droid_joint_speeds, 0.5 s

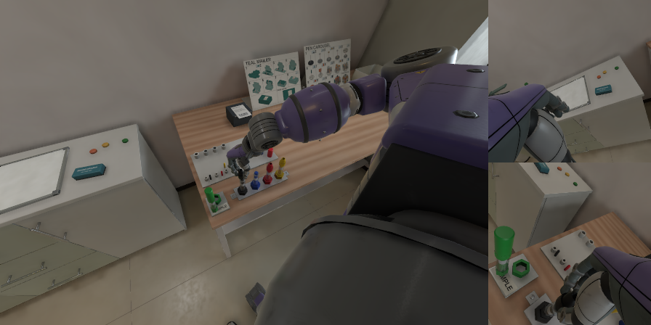R joints 97 83 -109 132 44 -54 61, 348 -284 118, -19 -1 -98, 98 6 -19, 16, tips 15 30 124, 24 61 125, 6 60 125, -10 43 56. L joints 96 60 -38 117 73 -106 44, 446 265 445, 0 0 -100, -100 0 0, 96, tips 15 12 123, 21 -106 124, 4 -106 125, -13 -107 122. Torso joints 496. Base. Head -45 50. Camera 103 -54 577, 45 -45 -77, -71 -71 0

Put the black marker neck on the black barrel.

[-0.04, -0.04, -0.01, -0.02, -0.06, -0.02, 0.04, 0.99, 0.000, 0.000, 0.000, 0.000, 0.000, 0.000, 0.000, 0.000, 0.000, 0.000, 0.000, 0.000, 0.00, 0.00, 0.00, 0.00, 0.00, 0.00, 0.00, 0.00, 0.000, 0.000, 0.000, 0.000, 0.000, 0.000, 0.000, 0.000, 0.000, 0.000, 0.000, 0.000, 0.000, 0.000, 0.000, 0.000, 0.00, 0.00]
